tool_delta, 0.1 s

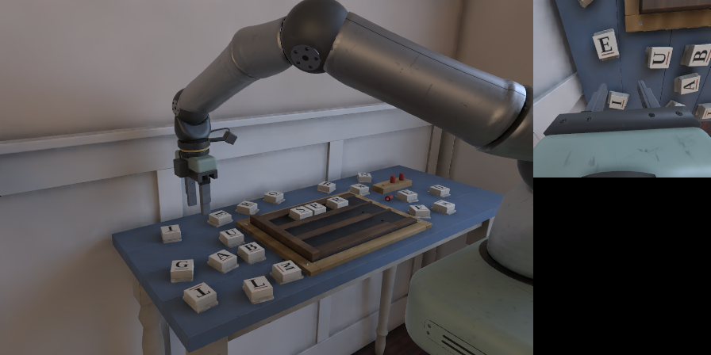R -150 342 835, 3 100 1, 60 0 -80, 55. Base. Camera 1212, 0 31 95, 100 -1 0

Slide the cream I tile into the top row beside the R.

R452486506500497525500 B500500500
